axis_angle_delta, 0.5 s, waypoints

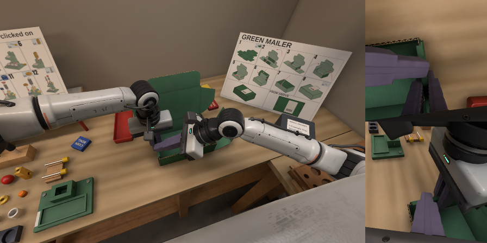R 420 -22 86, 31 72 -62, 92 -38 2, 0. L 463 -14 28, 1 0 -100, -1 100 0, 9. Base. Head -17 51. Camera 138 -21 553, 61 -18 -77, -29 -96 0

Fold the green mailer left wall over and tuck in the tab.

right position: -0.3 -3.3 1.4; rotation: -0.86 0.49 0.15 6.3; gripper: 4.0
left position: 0.0 -0.1 -0.7; rotation: -0.40 0.88 0.28 0.8; gripper: 0.0
base: 0.0 0.0 0.0
head: -0.1 0.0
